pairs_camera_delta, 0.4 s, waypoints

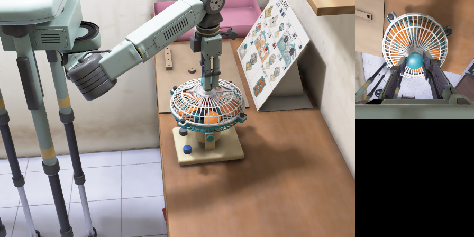R 86 -116 1559, 3 80 60, 32 56 -76, 38. Base. Camera 1084, -3 -81 -59

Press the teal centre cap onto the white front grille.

position x=+0 y=+4 z=+2 rotation rx=-0.5 ry=-0.2 rz=-0.2 grip=-9 | base forward=+0 left=+0 turn_left=+0.0
